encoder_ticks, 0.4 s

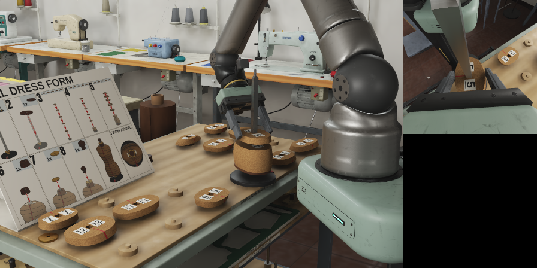R joints 82 39 10 109 -1 78 9, 141 -318 134, -13 70 -70, 99 17 -1, 73. Torso joints 571. Base. Camera 580 881 492, -24 -93 -27, -97 25 -1
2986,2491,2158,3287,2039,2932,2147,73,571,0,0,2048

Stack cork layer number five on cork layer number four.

2983,2508,2154,3288,2038,2912,2147,66,571,0,0,2048
